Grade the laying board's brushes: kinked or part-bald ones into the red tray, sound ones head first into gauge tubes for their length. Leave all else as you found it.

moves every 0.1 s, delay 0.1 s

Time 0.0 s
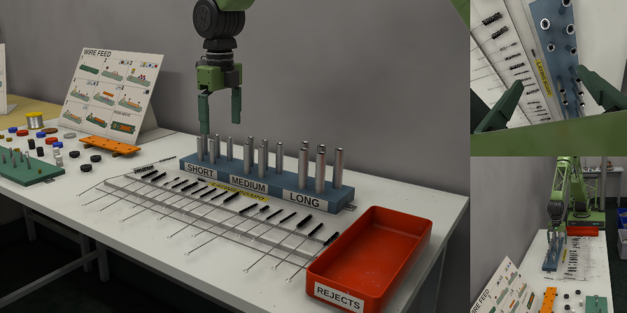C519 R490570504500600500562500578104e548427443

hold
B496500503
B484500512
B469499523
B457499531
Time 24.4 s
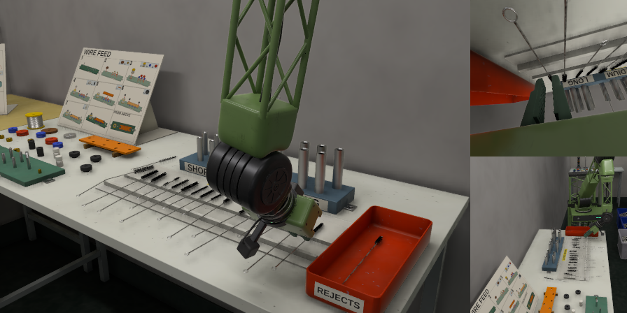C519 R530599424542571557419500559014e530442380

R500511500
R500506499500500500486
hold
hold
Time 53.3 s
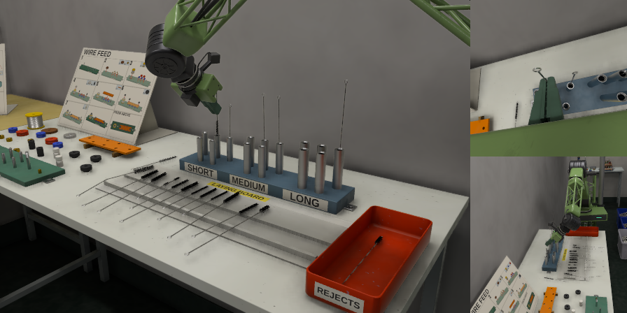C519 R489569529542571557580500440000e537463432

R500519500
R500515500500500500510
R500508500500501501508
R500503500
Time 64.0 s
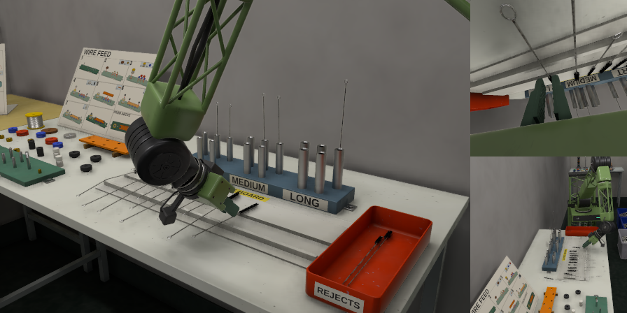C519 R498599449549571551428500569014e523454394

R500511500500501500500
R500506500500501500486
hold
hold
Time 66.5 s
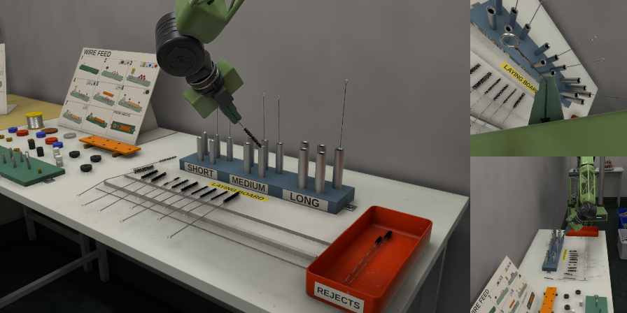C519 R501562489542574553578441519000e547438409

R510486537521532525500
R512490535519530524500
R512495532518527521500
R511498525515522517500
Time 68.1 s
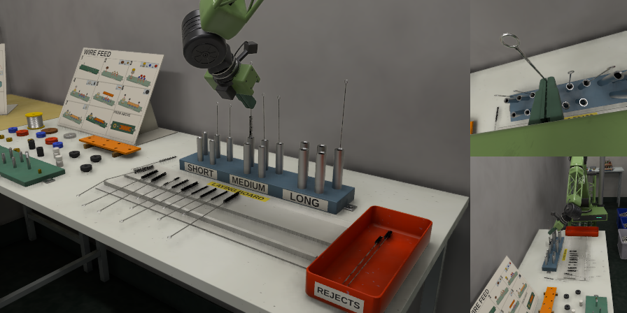C519 R510562513543571557580500440000e552442421

R500530500
R500530500
R500523500
R500516500500500500510
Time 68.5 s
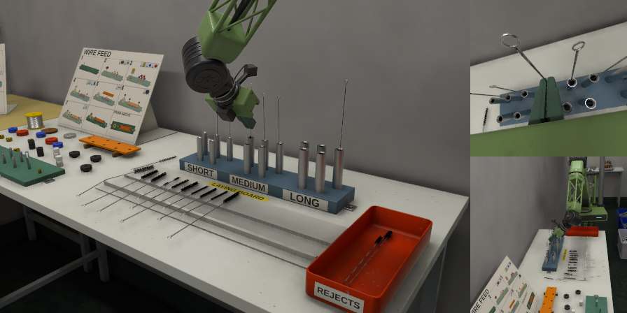C519 R510574513543570557580500440000e547448425

R500508499500500500508
R500503500
R500500500
hold
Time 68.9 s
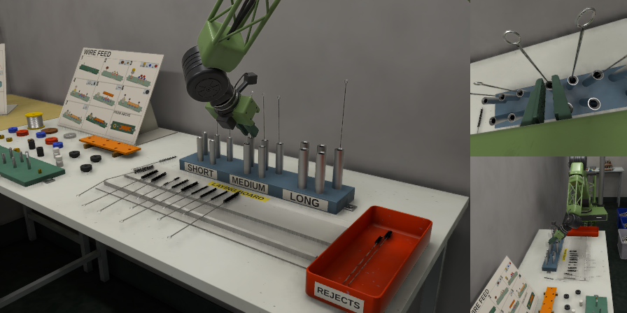C519 R510577513543570557580500440014e545450426

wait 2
R498499497
R496498493499498499500
R492498487496494495500
R490498481493488490500
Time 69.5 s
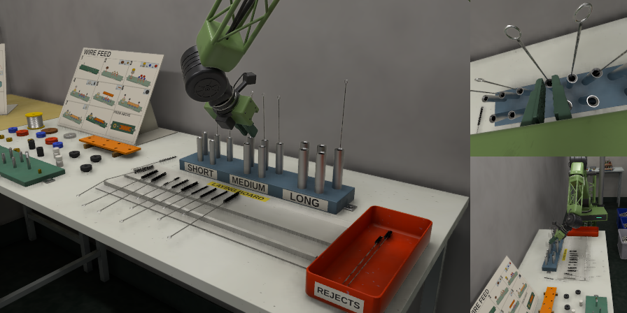C519 R509577512542571557581499441014e545450425

R488500475489480483500
R488502472485473478500
R488505472483469475500
R490505474482469474500
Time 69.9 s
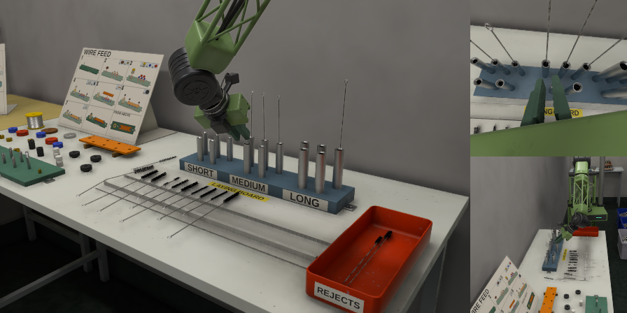C519 R504577502542570557590471468014e542449419

R490506474482469474500
R491507475483469474500
R491507474483469474500
R491508475482469474500
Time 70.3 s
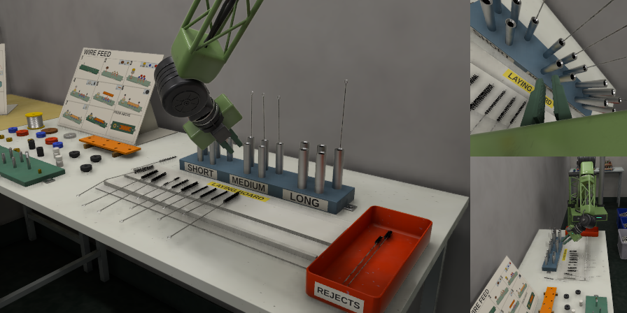C519 R499580490542569558574437522014e537449413

R492508474482469474500
R492509475483469474500
R492510474483469474500
R492511475483469474500
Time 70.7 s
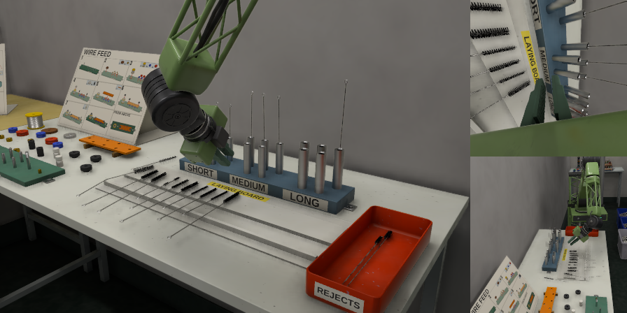C519 R495583479541569559525429566014e533450406

R492510475482469474500
R493511475482469474500
R493512475483469474500
R493513476483470475500
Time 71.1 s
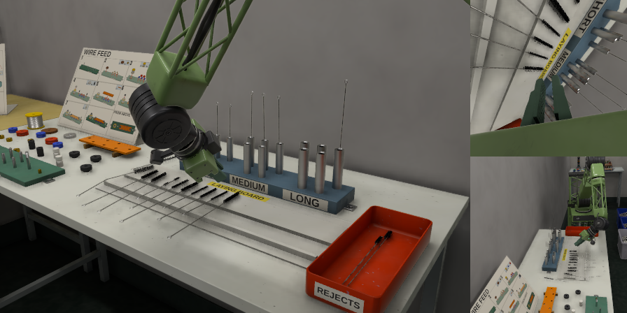C519 R492588468540570560465452580014e528451401

R493514478483472476500
R495513482486475479500
R497511488490482485500
R499507494494490492500
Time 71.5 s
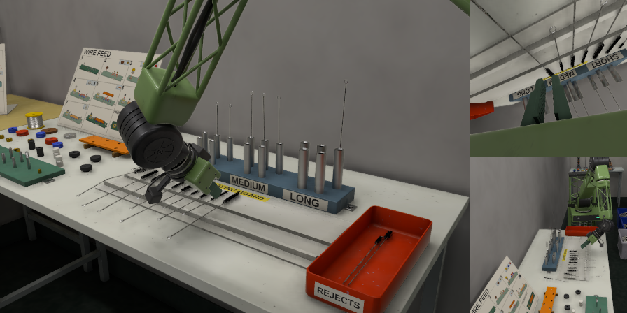C519 R489594459539570559423490563014e524454396

R499503498497495497500
hold
hold
hold
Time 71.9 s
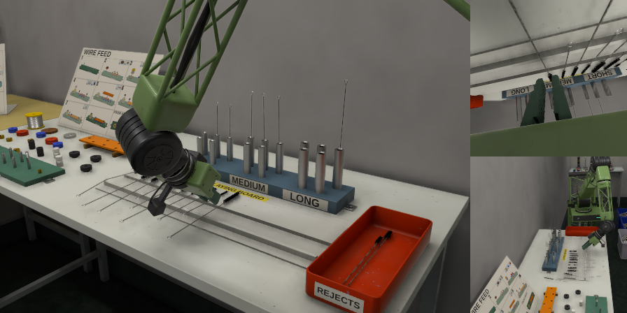C519 R488596457539571559416500555014e523455395

R500506500500501500500
R500512500
R500517500
R500516500
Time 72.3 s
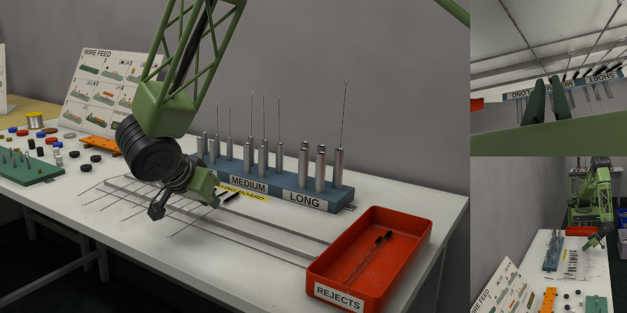C519 R488599457539571559417500555014e521456396

R500511500
R500505500500500500486
hold
hold
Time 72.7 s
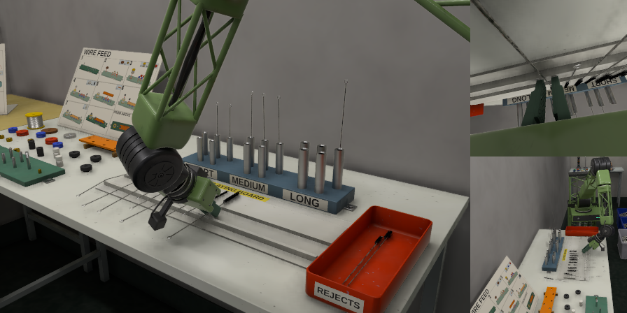C519 R488603457539571559417500556008e519460397

hold
hold
hold
R500499500
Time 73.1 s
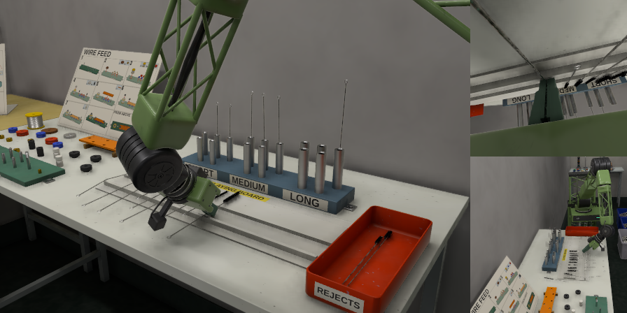C519 R488603457539571559417500556000e519460397

R500495500
R501489500501502501500
R504478501504506505500
R509469503507512510500
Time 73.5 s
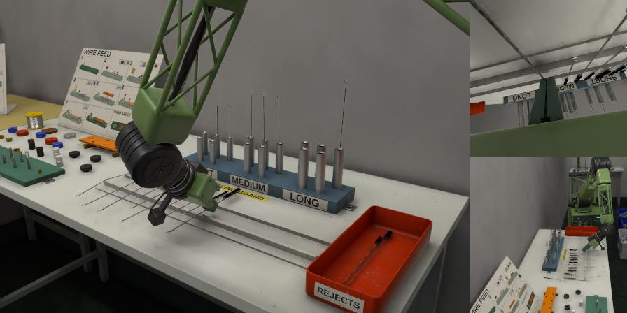C519 R488600457539571559418498557000e520458396

R515462504511521517500
R520460506515528522500
R523462506517530525500
R524465507517531525500
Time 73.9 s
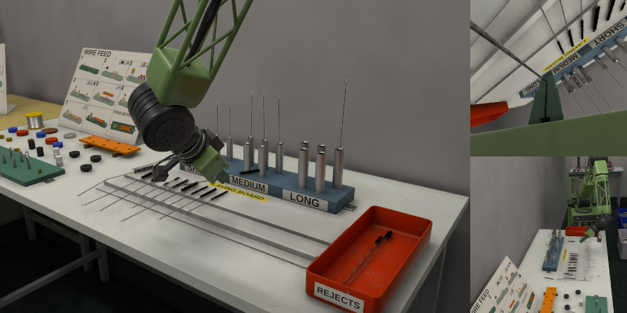C519 R496583459540570559447465577000e530447395

R526468508517531525500
R527470509518531525500
R528470510518531526500
R529472511517532526500
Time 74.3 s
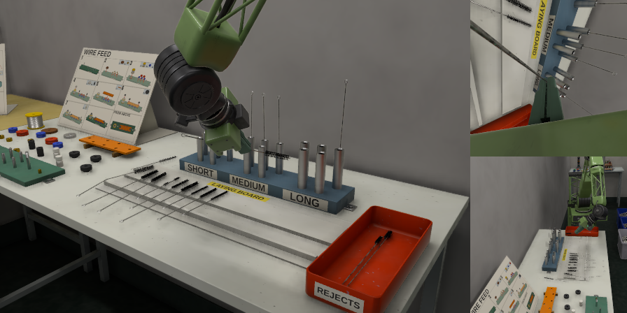C519 R507569462541569559504434575000e543435394

R530473511517532526500
R530476512517531525500
R531476513517531525500
R532478514518531525500
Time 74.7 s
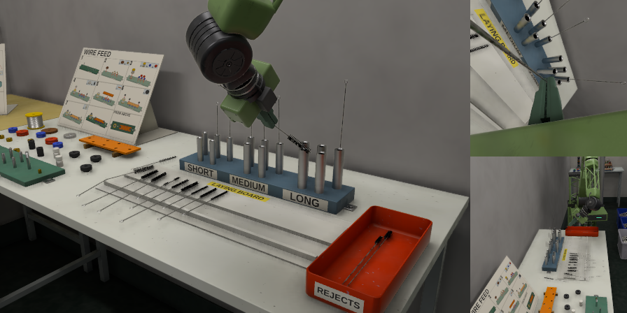C519 R520558467542570558560431540000e556425394

R532479515518531525500
R532482517517531526500
R533485519517531526500
R532488521517531525500
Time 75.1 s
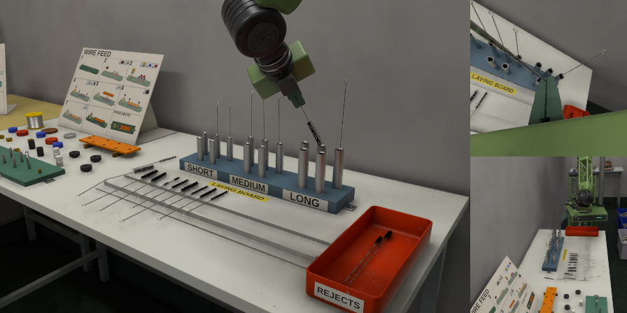C519 R535549474542570557589457488000e569418395

R530493522516530523500
R525498521515525521500
R516501516511517515500
R508501510506511508500
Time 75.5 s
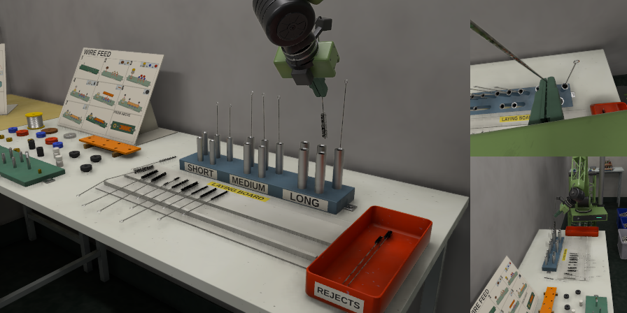C519 R547547483542571557584494445000e578415399

R503501505502505503500
R501501501501501501500
hold
R499500500
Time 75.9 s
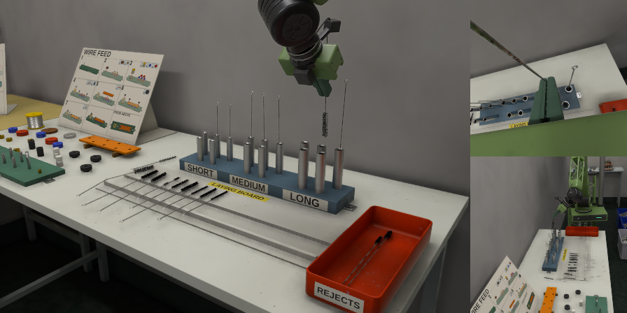C519 R549547484543571557580500440000e579415400

hold
hold
R500500500499500501500
R500500499498500501500
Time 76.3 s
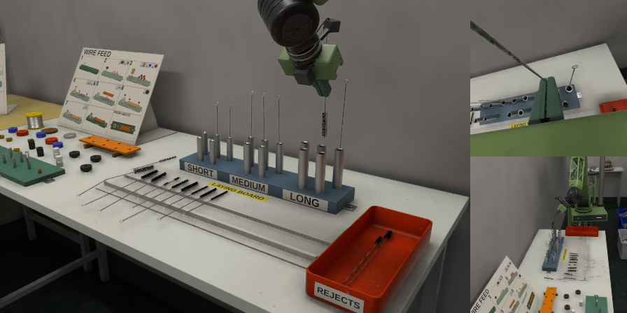C519 R548547484542571557580500440000e579415400

R500500499497500502500
R499501499497500503500
R499500500497500502500
R499500499497500502500
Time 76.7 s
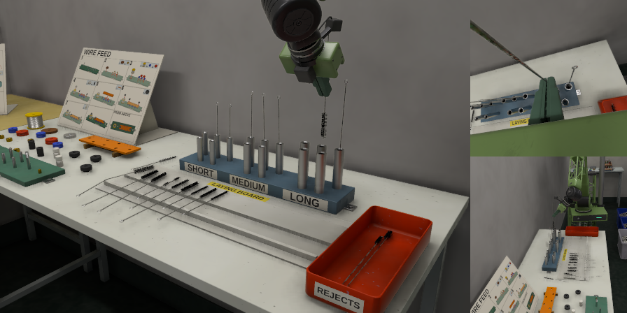C519 R548548484540574554580500440000e581414400

hold
hold
hold
hold
R500503500
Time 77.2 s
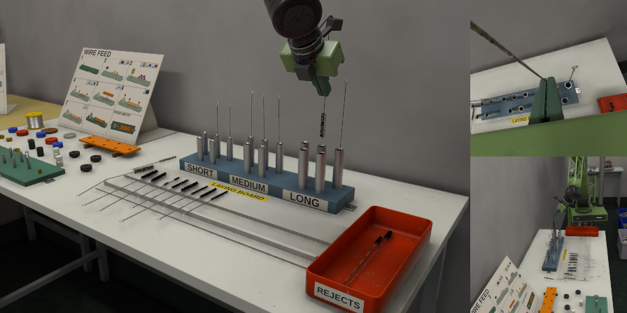C519 R548548484539576552580500440000e582414400

R500507500
R500512500
R500517500
R499527500
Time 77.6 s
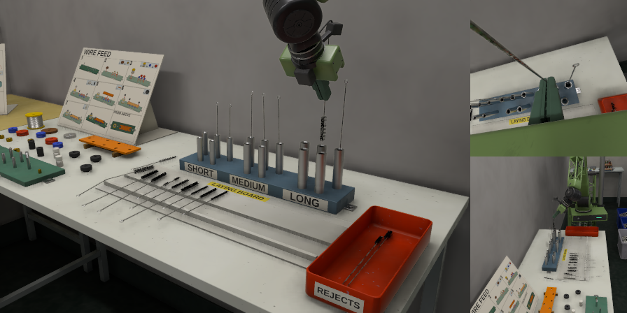C519 R548550484539576552580500440000e580415401

R499536500499500500500
R500540500
R500537500
R500527500
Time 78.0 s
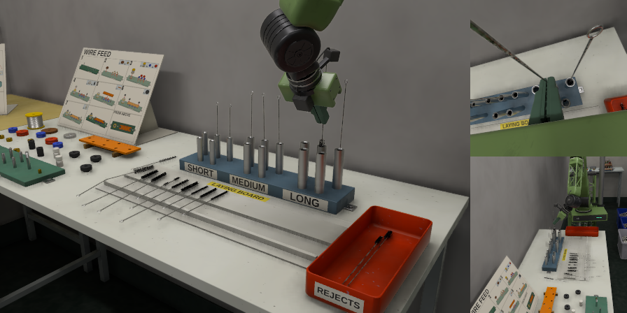C519 R548565484539576552580500440000e573421408

R500518500500500500510
R501508499500500500508
R500503500
R500500500
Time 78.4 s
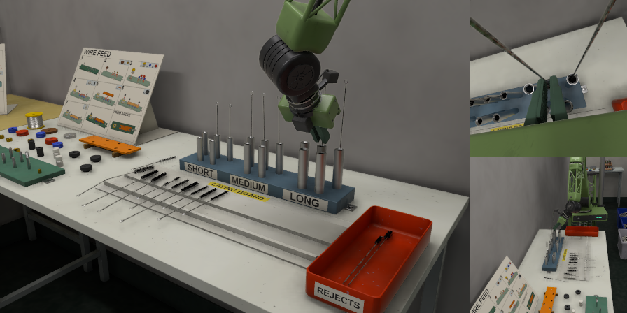C519 R548574484539576552580500440014e568426412

hold
hold
R497499497
R494498494499498499500
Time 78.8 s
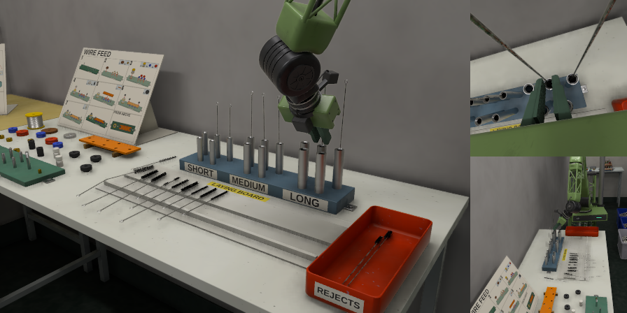C519 R548574484539576552580500440014e568426412

R487499489497493496500
R480500486494488491500
R474502485489481485500
R471505486486475481500
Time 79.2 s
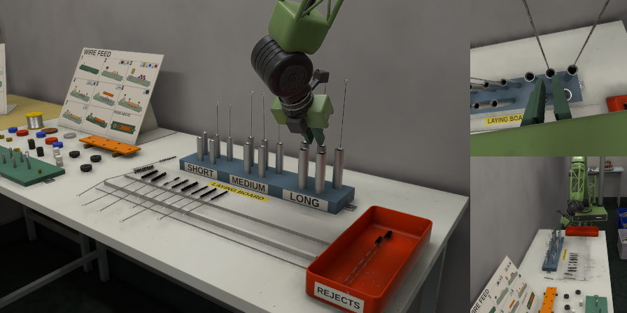C519 R542573480539576552585491448014e565426409

R471506489485472480500
R473507490485471479500
R474507492484471479500
R473508491484472479500
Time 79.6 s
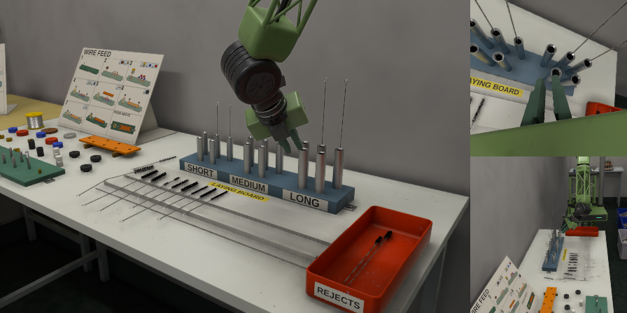C519 R530575475541576551590457491014e556431407

R474508492484471479500
R473510493484470479500
R474509494484471478500
R473510493484471478500
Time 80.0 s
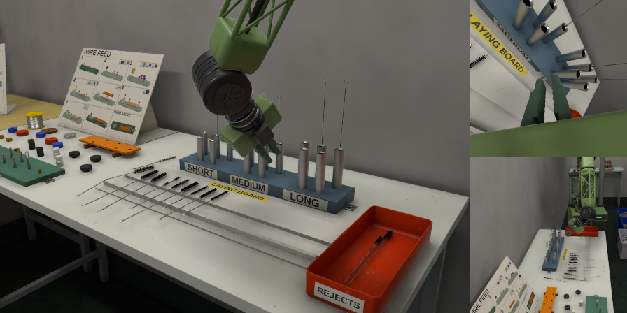C519 R518579472543575550566436540014e547436405

R473510494484470479500
R474510494484470479500
R473511495484470478500
R472512495484470478500
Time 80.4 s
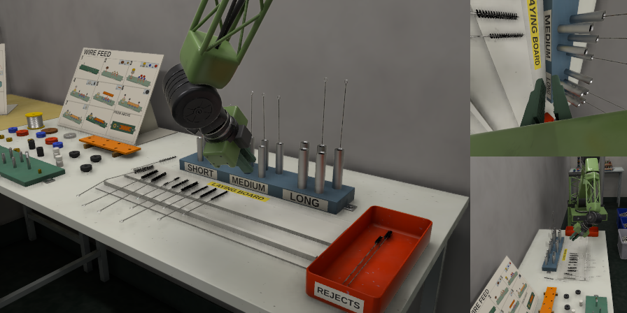C519 R506583469544574551518437576014e538443404

R472513495484469478500
R473512495484469478500
R473513496484470478500
R474514496484471478500
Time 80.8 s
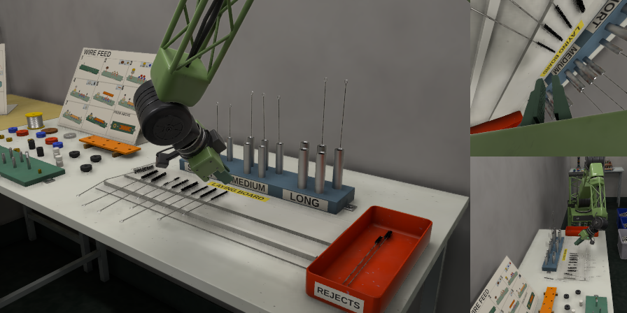C519 R494589467544572553462462584014e529451402

R476515496485472480500
R484512498489479485500
R491509498493487491500
R496505499497494496500
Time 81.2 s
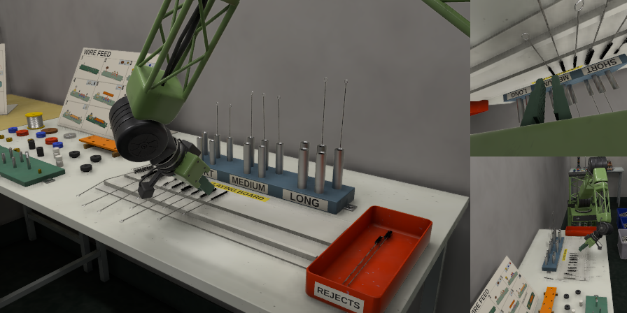C519 R485595466544571555425495566014e522459401

R499501500499498499500
hold
hold
R501506502
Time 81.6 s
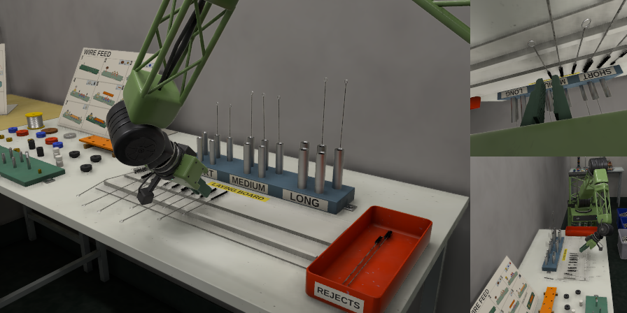C519 R483596466543571555422500562014e521460401

R502512503
R502517503500501500500
R501516502
R500511501
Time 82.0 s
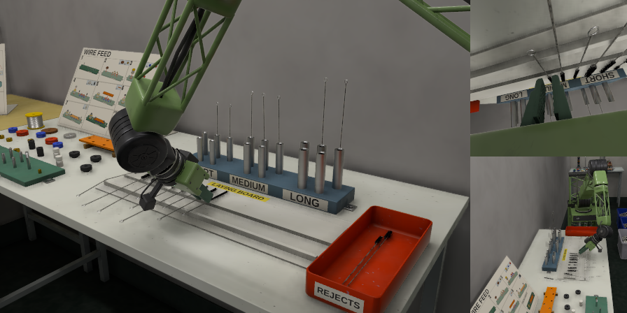C519 R484600467544571555422500563014e519463403

R500505500500500500486
hold
hold
hold
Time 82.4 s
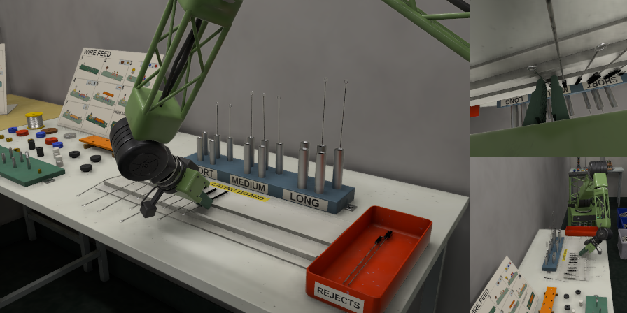C519 R484603467544571554422500563004e518465403

hold
hold
R500499500
R500495500
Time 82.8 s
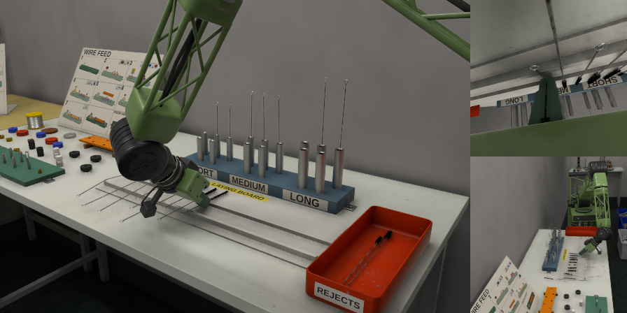C519 R484603467544571554422500563000e518465404

R500490501501501501500
R499481505504506505500
R498473511507512509500
R496467518512520516500
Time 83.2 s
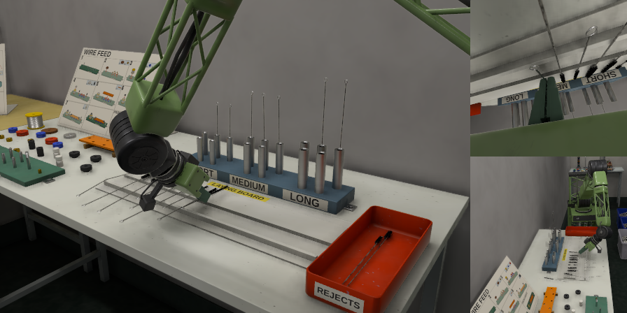C519 R484599468544571555425496566000e520462403

R495467524516527522500
R494468529519532525500
R494471532520534527500
R494474535521535528500
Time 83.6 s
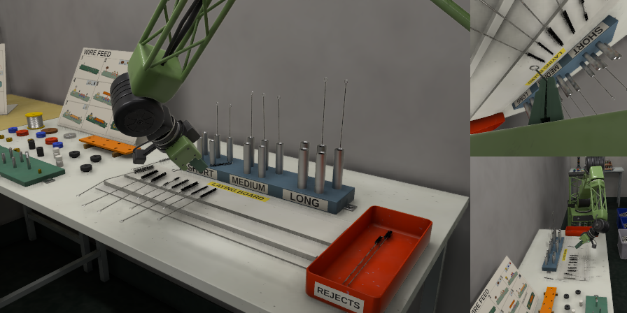C519 R482584478543572554461461583000e526456406

R494476536521535528500
R494478537521535528500
R494480538521535528500
R494481539521534527500
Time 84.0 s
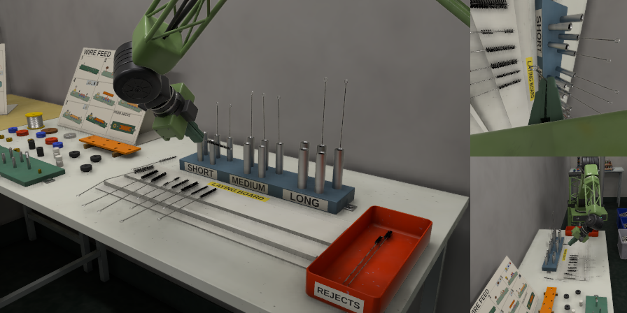C519 R480574493543572554527432568000e530456413

R495483539521533526500
R496485539520533527500
R497485539520533527500
R498487540520533527500
